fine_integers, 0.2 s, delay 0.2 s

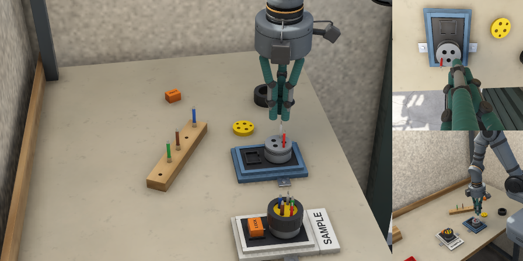R 434 84 973, 0 0 -100, 69 -72 0, 11. Camera 674 1090 1677, -6 -81 -59, -99 11 -4
43414,8352,97336,29114,11693,40,1063

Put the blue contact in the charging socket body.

49714,4021,98538,29123,11695,-25,2402
